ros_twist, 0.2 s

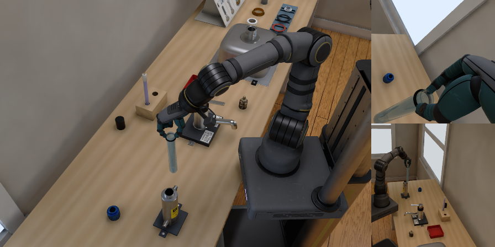R 417 91 391, 1 -1 -100, 100 -2 1, 11, tips 13 22 104, 13 53 105, 5 38 53. Base. Camera 397 707 1138, -2 -66 -75, -100 3 1

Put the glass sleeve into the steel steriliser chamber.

twist: {linear: {x: 0.022, y: 0.133, z: -0.055}, angular: {x: 0.00, y: 0.01, z: 0.13}}
gripper: {position: 0.000}
thumb: {thumb_x: 0.000, thumb_y: 0.000, thumb_z: 0.000}
index: {index_x: 0.000, index_y: 0.000, index_z: 0.000}
middle: {middle_x: 0.000, middle_y: 0.000, middle_z: 0.000}
cmd_vel: {linear: {x: 0.000, y: 0.000}, angular: {z: 0.00}}
